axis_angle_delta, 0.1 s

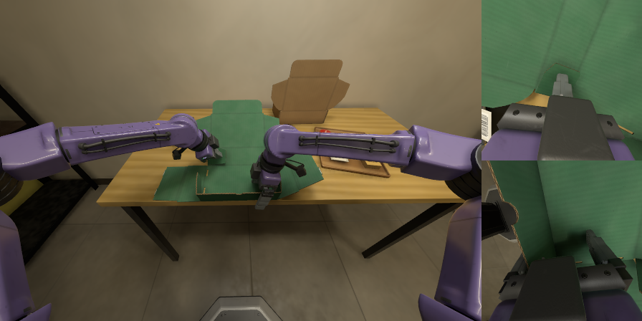R 444 -64 18, -2 21 -98, 100 4 -1, 93. L 602 79 44, 45 -34 -83, -89 -19 -40, 0. Base. Head -1 43. Camera 130 -2 456, 73 -1 -68, -2 -100 0

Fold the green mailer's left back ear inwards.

right position: 0.0 0.1 -1.0; rotation: 0.08 0.98 0.20 2.3; gripper: 9.4
left position: 0.0 0.3 0.2; rotation: -0.19 0.88 -0.44 1.2
